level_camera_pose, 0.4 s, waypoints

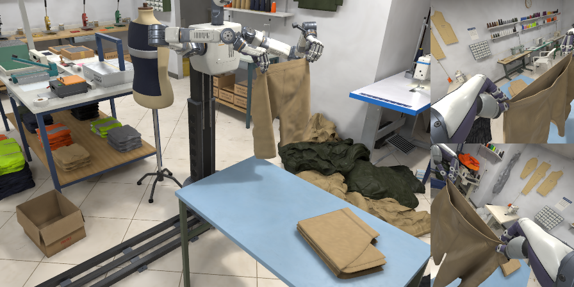R 224 431 1576, 35 94 -3, 89 -34 -29, 0, tips 16 40 126, 23 53 127, 4 48 125, -13 47 122, -28 49 110. L 484 433 1792, -28 85 -45, -35 35 87, 0, tips 16 -38 125, 22 -51 126, 6 -50 127, -13 -47 122, -28 -49 109. Base. Camera 1725, 0 46 89, 100 0 0
R556608644535594497589466471000t500500500i500500500m500500500r500500500l500500500 L621608698472585455465535587000t500500500i500500500m500500500r500500500l500500500 B500500500

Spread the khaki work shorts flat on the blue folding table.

R555608643536593497589465470000t504540479i496476489m501491495r500501500 L621608698473585455465534587000t504463481i497521490m499513493 B500499418
